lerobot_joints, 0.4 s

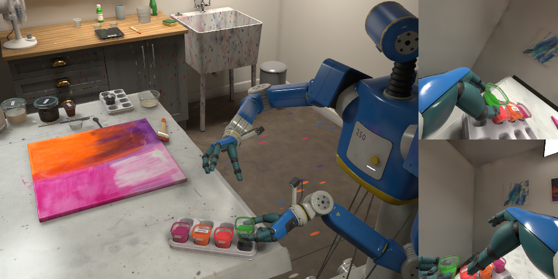R joints 29 65 -32 122 38 -13 75, 566 -92 198, 28 82 -50, 82 6 56, 96, tips 15 -12 123, 21 106 124, 4 106 125. L joints 8 12 -37 123 -41 -64 129, 562 40 87, 79 -55 -26, -57 -82 -1, 23, tips 15 -20 124, 14 -72 125, 6 -45 63. Torso joints 581. Base. Camera 993 806 907, -33 -79 -51, -92 40 -2
{"right_j1.pos": 28.8, "right_j2.pos": 65.5, "right_j3.pos": -32.4, "right_j4.pos": 122.3, "right_j5.pos": 38.0, "right_j6.pos": -13.3, "right_j7.pos": 74.7, "right_grip.pos": 100, "right_thumb_x.pos": 15.0, "right_thumb_y.pos": -12.0, "right_thumb_z.pos": 123.1, "right_index_x.pos": 21.2, "right_index_y.pos": 105.7, "right_index_z.pos": 124.2, "right_middle_x.pos": 4.1, "right_middle_y.pos": 106.4, "right_middle_z.pos": 125.3, "left_j1.pos": 7.6, "left_j2.pos": 12.4, "left_j3.pos": -37.2, "left_j4.pos": 122.5, "left_j5.pos": -40.8, "left_j6.pos": -63.8, "left_j7.pos": 128.9, "left_grip.pos": 24, "left_thumb_x.pos": 14.6, "left_thumb_y.pos": -20.5, "left_thumb_z.pos": 124.2, "left_index_x.pos": 14.1, "left_index_y.pos": -72.1, "left_index_z.pos": 125.2, "left_middle_x.pos": 6.3, "left_middle_y.pos": -44.6, "left_middle_z.pos": 63.0, "t1.pos": 580.7, "forward.pos": 0.0, "left.pos": 0.0, "turn_left.pos": 0.0}

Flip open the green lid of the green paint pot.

{"right_j1.pos": 33.1, "right_j2.pos": 55.7, "right_j3.pos": -33.4, "right_j4.pos": 116.4, "right_j5.pos": 35.4, "right_j6.pos": -7.9, "right_j7.pos": 72.8, "right_grip.pos": 100, "right_thumb_x.pos": 15.0, "right_thumb_y.pos": -12.0, "right_thumb_z.pos": 123.1, "right_index_x.pos": 21.2, "right_index_y.pos": 105.6, "right_index_z.pos": 124.3, "right_middle_x.pos": 4.0, "right_middle_y.pos": 106.3, "right_middle_z.pos": 125.3, "left_j1.pos": 17.4, "left_j2.pos": 14.5, "left_j3.pos": -31.0, "left_j4.pos": 126.1, "left_j5.pos": -23.9, "left_j6.pos": -68.2, "left_j7.pos": 118.9, "left_grip.pos": 8, "left_thumb_x.pos": 17.6, "left_thumb_y.pos": -56.6, "left_thumb_z.pos": 112.1, "left_index_x.pos": 20.7, "left_index_y.pos": -36.2, "left_index_z.pos": 111.2, "left_middle_x.pos": 6.3, "left_middle_y.pos": -44.6, "left_middle_z.pos": 63.0, "t1.pos": 581.4, "forward.pos": 0.0, "left.pos": 0.0, "turn_left.pos": 0.0}
